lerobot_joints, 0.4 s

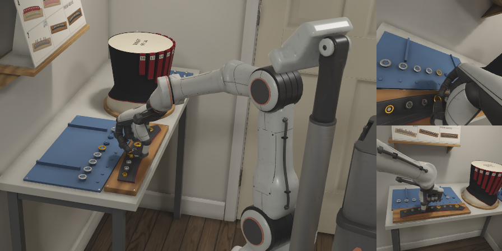R joints 24 0 116 3 31 -25, 592 -203 24, 0 0 -100, 96 -27 0, 7, tips 25 46 155, 25 84 157, 9 64 89, -15 61 80, -32 60 72. Torso joints 279. Base. Camera -259 1199 955, 38 -81 -45, -89 -45 6
{"j1.pos": 24.4, "j2.pos": -0.2, "j3.pos": 116.4, "j4.pos": 3.0, "j5.pos": 30.8, "j6.pos": -24.5, "grip.pos": 5, "thumb_x.pos": 24.7, "thumb_y.pos": 46.3, "thumb_z.pos": 154.6, "index_x.pos": 25.4, "index_y.pos": 83.8, "index_z.pos": 156.7, "middle_x.pos": 9.3, "middle_y.pos": 64.3, "middle_z.pos": 88.9, "ring_x.pos": -14.7, "ring_y.pos": 60.9, "ring_z.pos": 79.6, "little_x.pos": -31.6, "little_y.pos": 59.6, "little_z.pos": 72.4, "t1.pos": 279.1, "forward.pos": 0.0, "left.pos": 0.0, "turn_left.pos": 0.0}

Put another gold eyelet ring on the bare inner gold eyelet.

{"j1.pos": 24.5, "j2.pos": 0.5, "j3.pos": 116.7, "j4.pos": 3.8, "j5.pos": 29.6, "j6.pos": -24.8, "grip.pos": 0, "thumb_x.pos": 24.8, "thumb_y.pos": 52.0, "thumb_z.pos": 152.4, "index_x.pos": 26.5, "index_y.pos": 78.1, "index_z.pos": 154.2, "middle_x.pos": 9.4, "middle_y.pos": 63.6, "middle_z.pos": 89.6, "ring_x.pos": -15.0, "ring_y.pos": 61.4, "ring_z.pos": 79.3, "little_x.pos": -31.0, "little_y.pos": 59.6, "little_z.pos": 72.6, "t1.pos": 279.1, "forward.pos": 0.0, "left.pos": 0.0, "turn_left.pos": 0.0}
